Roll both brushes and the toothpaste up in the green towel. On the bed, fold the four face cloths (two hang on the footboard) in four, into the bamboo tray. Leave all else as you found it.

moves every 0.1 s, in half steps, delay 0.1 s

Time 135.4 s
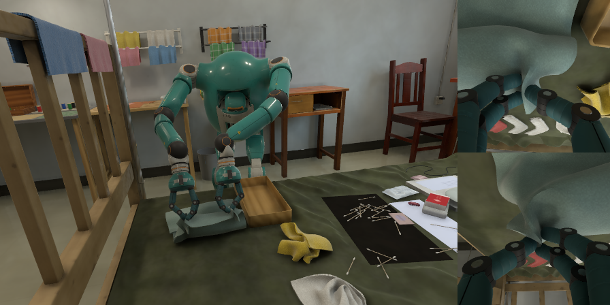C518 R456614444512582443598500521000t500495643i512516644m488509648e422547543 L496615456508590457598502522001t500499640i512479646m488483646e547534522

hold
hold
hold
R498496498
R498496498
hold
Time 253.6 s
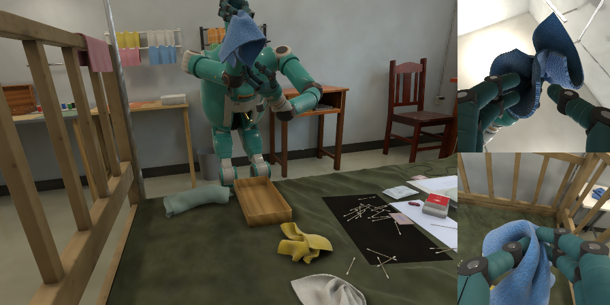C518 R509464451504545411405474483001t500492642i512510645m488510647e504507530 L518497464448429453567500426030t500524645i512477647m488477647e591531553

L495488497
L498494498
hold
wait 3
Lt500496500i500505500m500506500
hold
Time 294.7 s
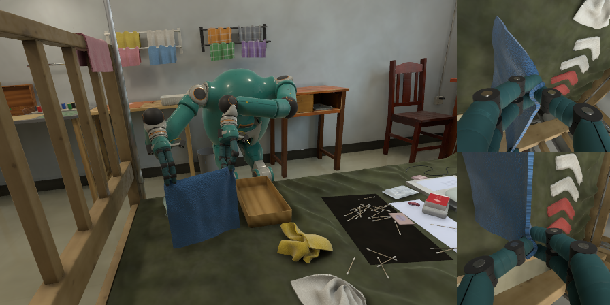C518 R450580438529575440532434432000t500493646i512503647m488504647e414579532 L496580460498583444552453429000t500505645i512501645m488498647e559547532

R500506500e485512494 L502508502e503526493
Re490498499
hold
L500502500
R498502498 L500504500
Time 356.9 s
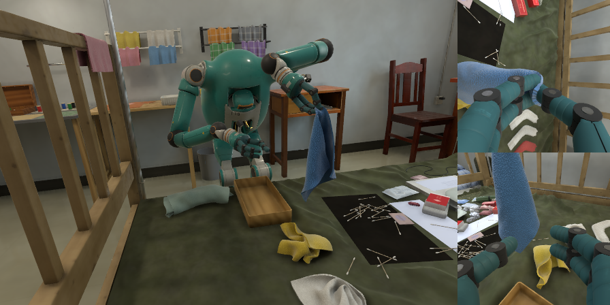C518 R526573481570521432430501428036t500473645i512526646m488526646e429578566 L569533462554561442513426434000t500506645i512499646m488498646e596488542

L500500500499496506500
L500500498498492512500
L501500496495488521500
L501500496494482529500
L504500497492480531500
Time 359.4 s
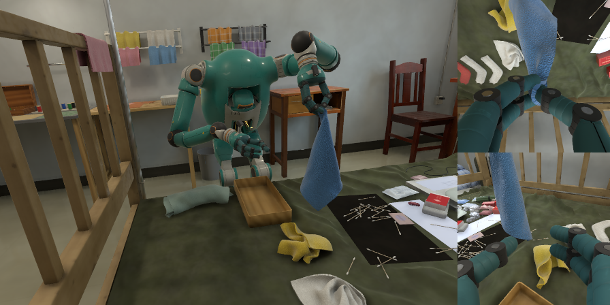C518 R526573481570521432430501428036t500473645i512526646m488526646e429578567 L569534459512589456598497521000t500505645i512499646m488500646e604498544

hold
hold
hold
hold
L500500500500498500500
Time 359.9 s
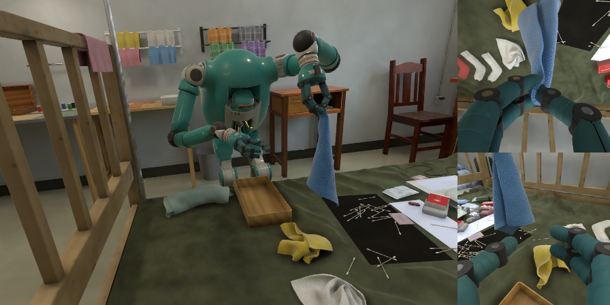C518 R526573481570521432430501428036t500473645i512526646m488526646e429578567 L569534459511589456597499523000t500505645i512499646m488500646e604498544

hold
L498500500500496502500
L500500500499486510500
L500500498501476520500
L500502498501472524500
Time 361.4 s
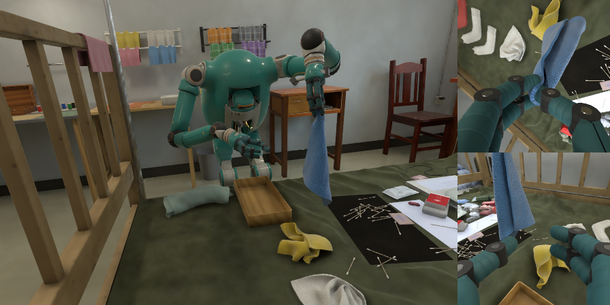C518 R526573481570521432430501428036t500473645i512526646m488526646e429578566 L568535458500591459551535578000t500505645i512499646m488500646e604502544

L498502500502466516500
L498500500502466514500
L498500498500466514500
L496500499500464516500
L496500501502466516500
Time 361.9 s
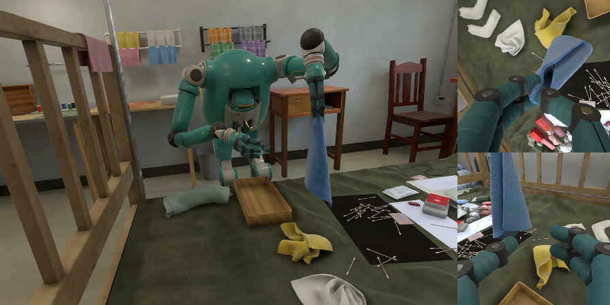C518 R526573481570521432430501428036t500473645i512526646m488526646e429578566 L567535458499592460522539589000t500504645i512500646m488500646e603503544

L496500501502466514500
L498502498502466514500
L498502498502464516500
L496500501500466514500
L496500501500470512500
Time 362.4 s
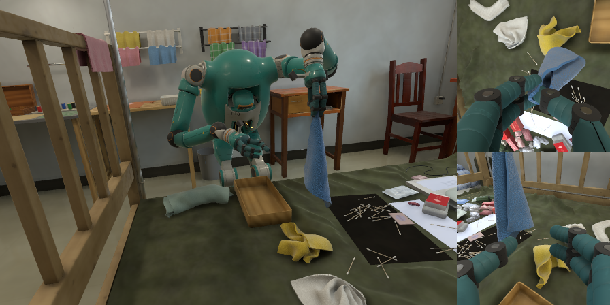C518 R526573481570521432430501428036t500473645i512526646m488526646e429578566 L567535458499592461484538591000t500504644i512500646m488500646e601505543

L498502500502474512500
L498500500501478510500
L498500500501486506500
L498500500501494504500
L500500500
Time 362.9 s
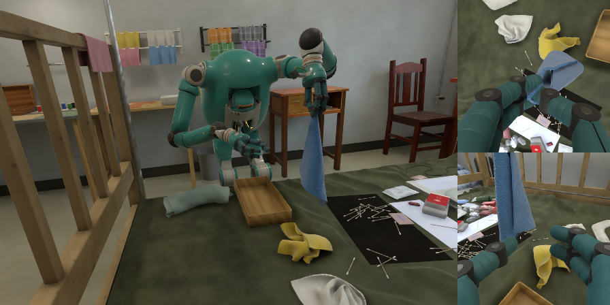C518 R526573481570521432430501428036t500473645i512526646m488526646e429578566 L566535458499592462466536587000t500503644i512501646m488499646e600506542

hold
hold
hold
hold
hold
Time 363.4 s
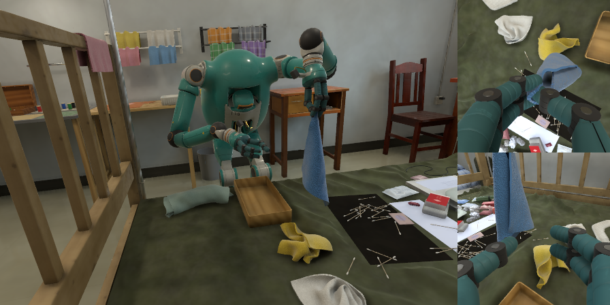C518 R526573481570521432430501428036t500473645i512526646m488526646e429578566 L566535458498592462466535587000t500503644i512501646m488499646e600506543

hold
hold
hold
hold
hold
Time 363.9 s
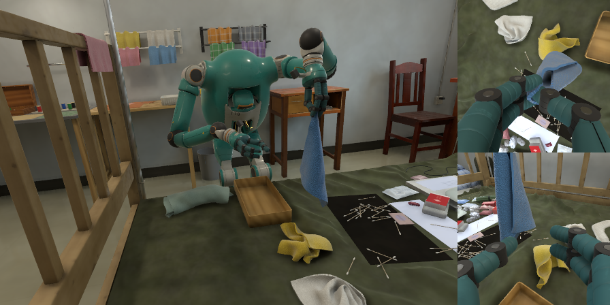C518 R526573481570521432430501428036t500473645i512526646m488526646e429578566 L566535458499592462466535587000t500503644i512501646m488499646e600506543

hold
hold
hold
hold
hold
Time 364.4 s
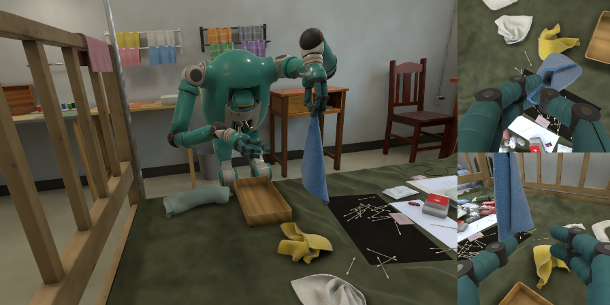C518 R526573481570521432430501428036t500473645i512526646m488526646e429578566 L566535458499592462466535587000t500503644i512501646m488499646e600506543

hold
hold
hold
hold
hold
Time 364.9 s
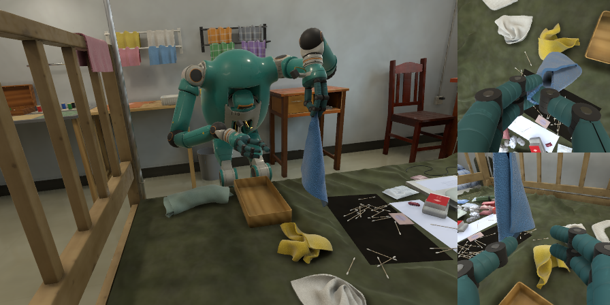C518 R526573481570521432430501428036t500473645i512526646m488526646e429578566 L566535458499592462466535587000t500503644i512501646m488499646e600506543

hold
hold
hold
hold
hold
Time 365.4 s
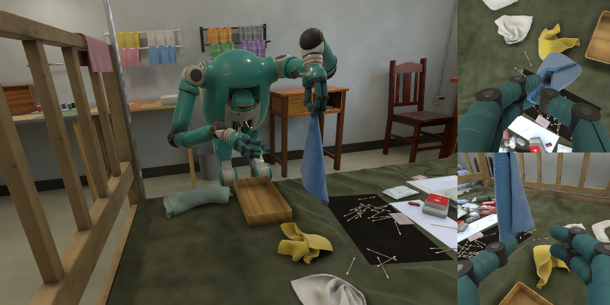C518 R526573481570521432430501428036t500473645i512526646m488526646e429578566 L566535458499592462466535587000t500503644i512501646m488499646e600506543

hold
hold
hold
L500500500503500504500
L500500500505500507500
L498498502508502513500
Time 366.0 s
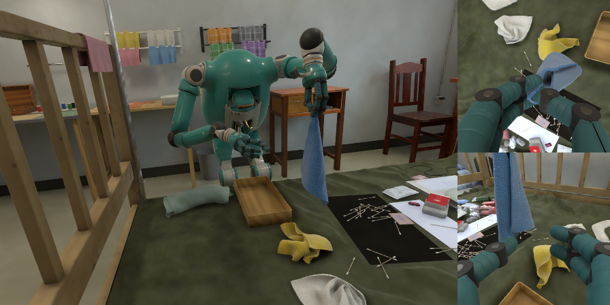C518 R526573481570521432430501428036t500473645i512526646m488526646e429578566 L566535458497593463466534588000t500503644i512501646m488499646e600505542

L496498503513502518500
L498498502515502520500
L498500502513502520500t500474483
L499500504513504520500
L499500504515504520500
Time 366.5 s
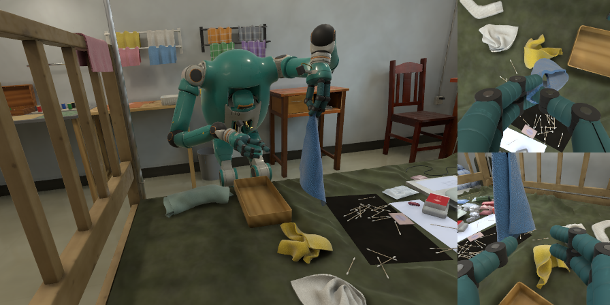C518 R526573481570521432430501428036t500473645i512526646m488526646e429578566 L565535459480595474463518591000t500503644i512501646m488499647e597504541

L498500502515502518500
L498500502513502518500
L498500502513504520500
L498498502513504520500
L496500503515504518500
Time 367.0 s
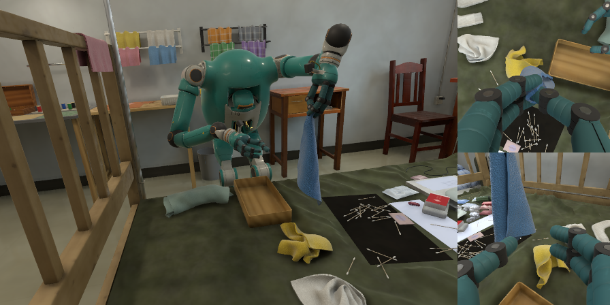C518 R526573481570521432430501428036t500473645i512526646m488526646e429578566 L564535460463592487465499594000t500502644i512501646m488498647e591500539

L499500506514502516500
L499500506508500511500
hold
hold
hold
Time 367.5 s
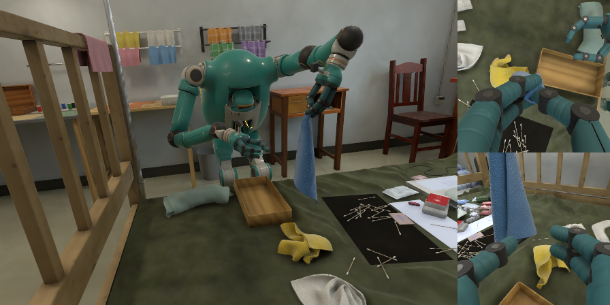C518 R526573481570521432430501428036t500473645i512526646m488526646e429578566 L564535461453588494467489594000t500502643i512501646m488498647e583494538

hold
hold
hold
hold
hold
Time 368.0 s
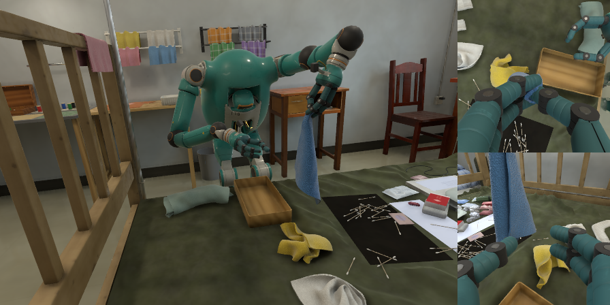C518 R526573481570521432430501428036t500473645i512526646m488526646e429578566 L564535461454588494467489594000t500502643i512501646m488498647e583494538

hold
hold
hold
hold
hold
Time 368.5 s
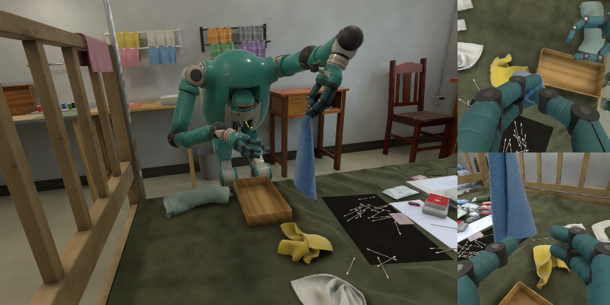C518 R526573481570521432430501428036t500473645i512526646m488526646e429578566 L564535461454589494467489594000t500502643i512501646m488498647e583494538

hold
R500500498503496504500 L501500504505496503500
R500500498505494505500t500503499i500497499m500497499 L503498506507492507500
R501498496507490509500t500502500i500497500m500497500 L505498509510486513500e533522503
R503498495510486513500i500499500m500499500 L508498513514480516500e550534511
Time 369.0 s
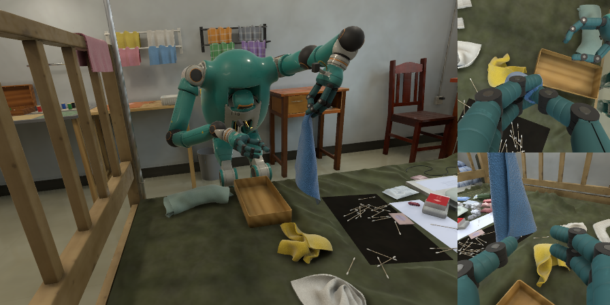C518 R526573481571525435432501426034t500474645i512525646m488525646e425575561 L564534462451587495463485592000t500501643i512501646m488497647e586495538

R501498494511484517500t500504500i500497500m500497500 L510500515517478518500
R499500496511482517500t500500501i500500501m500500501e466442434 L506498515517478518500
R499500496512482514500t500503500i500497500m500497500 L506500515517478518500
R501500496512484514500t500499500i500500501m500500501 L510500515516478516500
R502500498513484516500 L510498515516476516500
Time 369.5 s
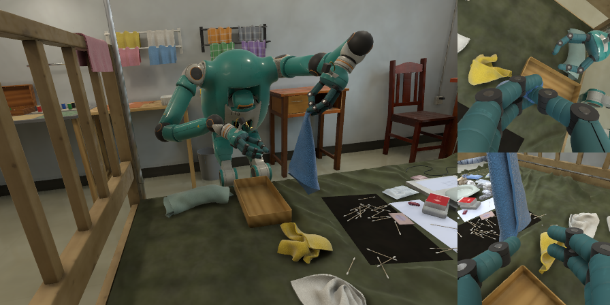C518 R526573480576541449444500417028t500477645i512523647m488522647e418561545 L566534466439579496450465579000t500501643i512501646m488497647e597504541

R502500498510484515500t500499500i500501500m500501500 L506498515517478518500
R500500498505484507500 L506498515516478516500
R500502500502482500500 L506498515518476514500
R500504500500482498500 L508498515518476512500t500477484
R500504498497484496500 L506498515518476512500
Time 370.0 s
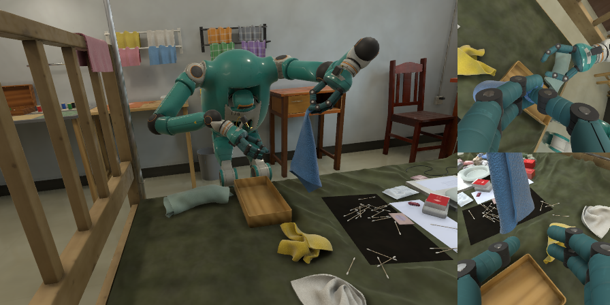C518 R526574480578549462456501410030t500476645i512523647m488523647e416553538 L567533469431572494441448562000t500501643i512502646m488497647e605511545

R500504498499482496500 L506496515520476511500
R500504498500482498500e491468481 L506498515520478511500
R500504498498484498500 L506496513518478512500
R500504500499488496500 L506498511516480510500
R498502500500490498500 L503498510513486508500
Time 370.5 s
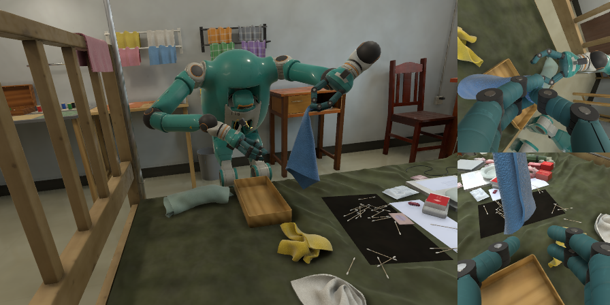C518 R526575480584547474470500404030t500476645i512523647m488523647e413546534 L569532473426566490436434539000t500500643i512503645m488497647e612518550

R500502500500492498500 L503500506509490505500
L501500504
hold
hold
hold
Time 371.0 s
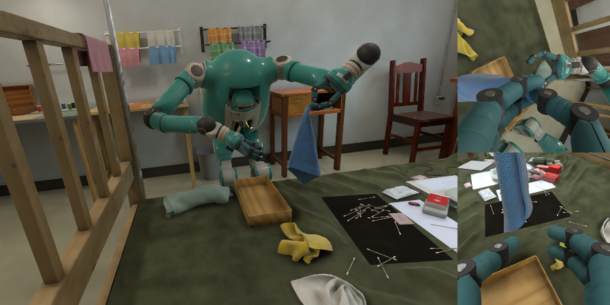C518 R526575480587545479476501403030t500476645i512523647m488523647e414546534 L569532475424564488436429529000t500500643i512503645m488497647e614520552

hold
hold
hold
hold
hold
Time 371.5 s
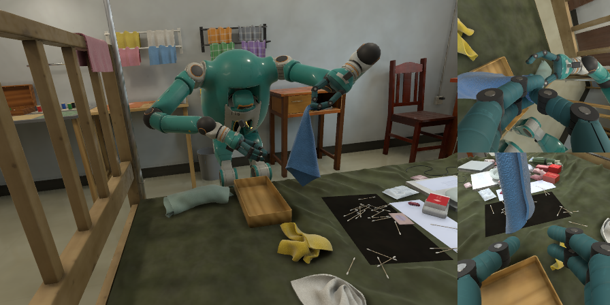C518 R526575480587545479476501403030t500476645i512523647m488523647e414546534 L570532475424564488436429529000t500500643i512503645m488497647e614520552

hold
hold
hold
hold
hold
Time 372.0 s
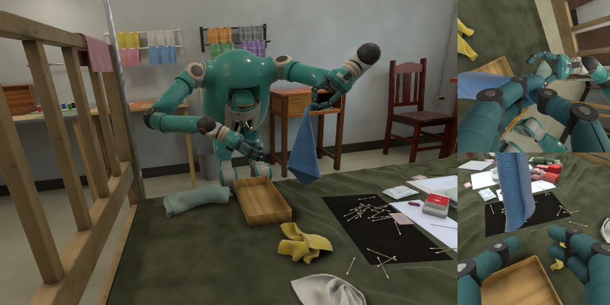C518 R526575480587545479476501403030t500476645i512523647m488523647e414546534 L569532475424564488436429529000t500500643i512503645m488497647e614520552

hold
hold
hold
hold
hold
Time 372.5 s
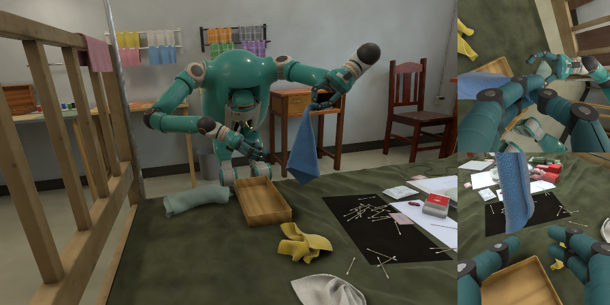C518 R526575480587545479476501403030t500476645i512523647m488523647e414546534 L569532475424564488436429529000t500500643i512503645m488497647e614520552

hold
hold
hold
hold
hold
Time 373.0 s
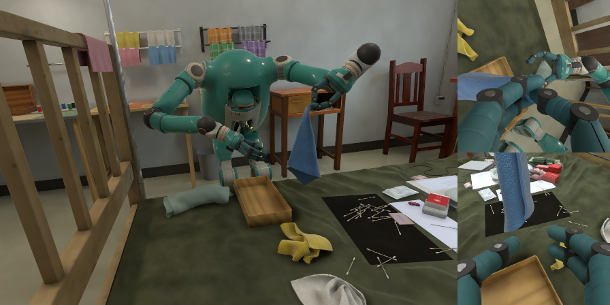C518 R526575480587545479476501403030t500476645i512523647m488523647e414546534 L569532475424564488436429529000t500500643i512503645m488497647e614520552

hold
hold
hold
hold
hold
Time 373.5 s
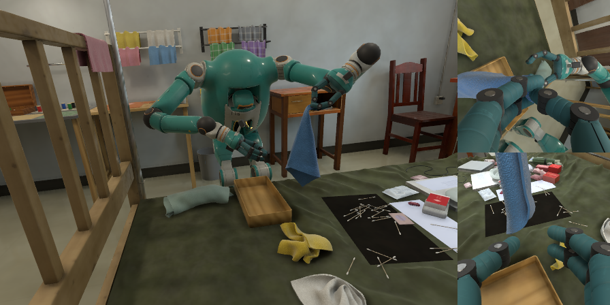C518 R526575480587545479476501403030t500476645i512523647m488523647e414546534 L569532475424564488436429529000t500500643i512503645m488497647e614520552

hold
hold
hold
hold
hold
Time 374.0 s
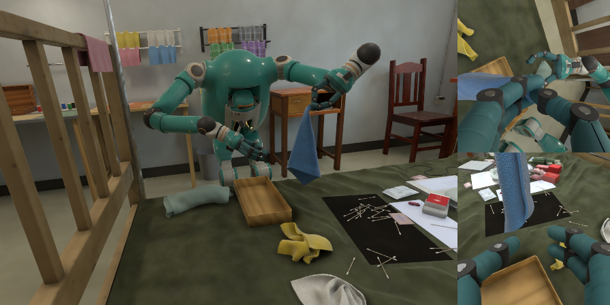C518 R526575480587545479476501403030t500476645i512523647m488523647e414546534 L569532475424564488436429529000t500500643i512503645m488497647e614520552

hold
hold
hold
hold
L500500500503498506500t500479486i500517489m500523486
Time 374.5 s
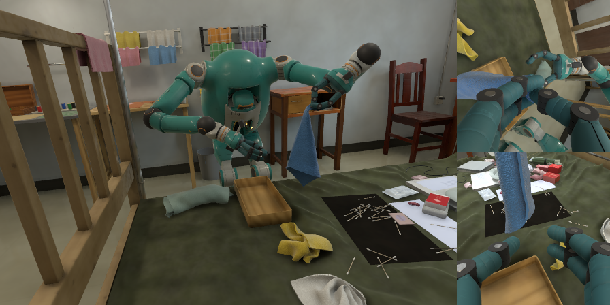C518 R526575480587545479476501403030t500476645i512523647m488523647e414546534 L569532475424564488436429529000t500500643i512503645m488497647e614520552

L502500498505498509500t500484491i500513493m500518490
L502502498507496517500t500489495i500509496m500514493
L500502500509496523500t500492496i500507497m500512494
L502504502512496525500t500494497i500505497m500510495
L502500500509496523500t500496498i500504498m500509495
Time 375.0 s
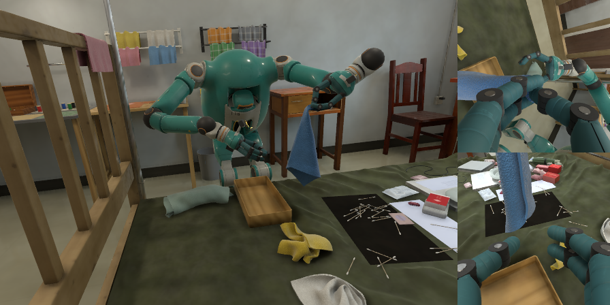C518 R526575480587545479476501403030t500476645i512523647m488523647e414546534 L570532475416554490446419523000t500501643i512503645m488496648e613523552

L502502500509496521500t500497499i500503499m500508496
L500502500509496519500t500498499i500502499
L500502500506496515500t500499500m500508497
L500502500504498512500m500507497
Li500501500
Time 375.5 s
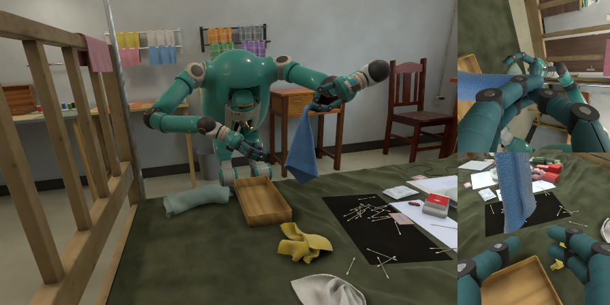C518 R526575480587545479476501403030t500476645i512523647m488523647e414546534 L570532475409539490460410516000t500501643i512503645m488495648e612526552

L500500500502500502500t500500501
hold
hold
hold
Lm500507497
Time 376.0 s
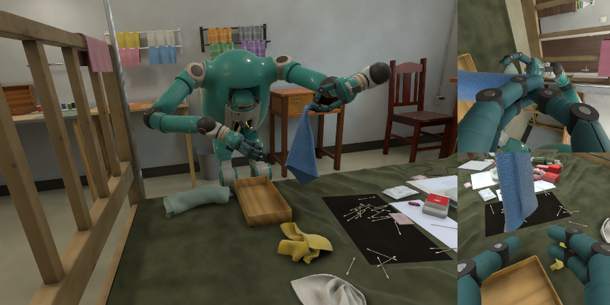C518 R526575480587545479476501403030t500476645i512523647m488523647e414546534 L570532475408538491461409515000t500500643i512503645m488495648e612526552

hold
hold
hold
hold
hold
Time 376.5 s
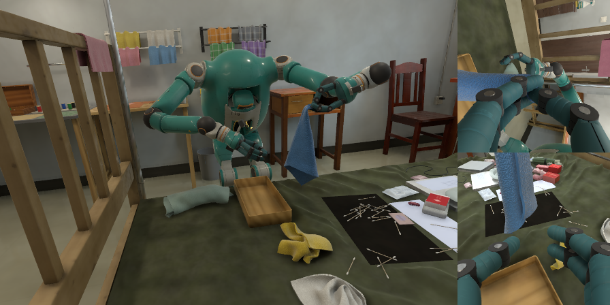C518 R526575480587545479476501403030t500476645i512523647m488523647e414546534 L570532475408538491461409515000t500500643i512502645m488495648e612526552

hold
hold
hold
hold
hold
